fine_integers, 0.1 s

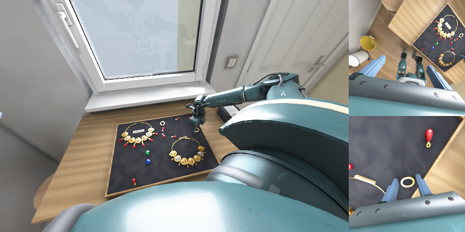R 376 -458 832, 1 -1 -100, 21 -98 1, 46. L 389 150 1276, 0 0 -100, 0 -100 0, 110. Base. Head -39 44. Camera 93 -52 1403, 56 -46 -69, -63 -77 0
37552,-45849,83224,31119,3236,85,4555,38865,15030,127629,31415,20,20,11000,0,0,0,-6875,7670

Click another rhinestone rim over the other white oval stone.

37603,-45867,83219,31120,3237,96,2955,38868,15030,127626,31416,21,20,11000,17,5,3,-6851,7663
